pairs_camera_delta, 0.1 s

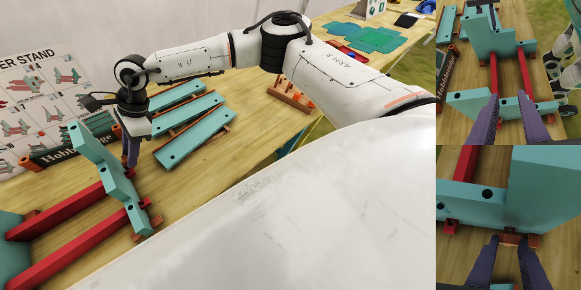R -267 40 475, -36 74 57, -61 -65 45, 31. L -543 167 155, 54 7 84, 61 65 -45, 30. Base. Head -31 55. Camera 513, 0 -57 -82

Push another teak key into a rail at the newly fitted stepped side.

R: position x=-13 y=+8 z=-2 rotation rx=+0.0 ry=+0.1 rz=+0.0 grip=-31 | L: position x=+0 y=+0 z=+0 | base forward=+0 left=+0 turn_left=+0.0 | head pan=+0.1 tilt=+0.0
